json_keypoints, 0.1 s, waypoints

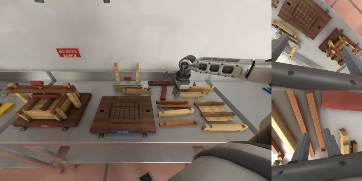R 387 -431 80, 0 0 -100, 91 -42 0, 30. L 402 -38 504, 0 0 -100, 0 100 0, 110. Base. Head -25 42. Camera 116 -35 487, 67 -32 -67, -42 -91 0
{"right": {"points": [387.0, -430.9, 200.2, 364.0, -420.5, 80.2, 409.3, -441.6, 80.1]}, "left": {"points": [401.8, -37.6, 623.8, 401.7, 27.4, 503.7, 401.9, -102.6, 503.8]}, "base": [0.0, 0.0, 0.000], "head": [-0.438, 0.731]}

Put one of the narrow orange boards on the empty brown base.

{"right": {"points": [387.4, -431.8, 175.9, 365.1, -420.5, 55.9, 410.6, -441.4, 55.9]}, "left": {"points": [401.2, -38.0, 623.6, 401.0, 26.9, 503.6, 401.2, -103.1, 503.6]}, "base": [0.0, -0.1, 0.000]}
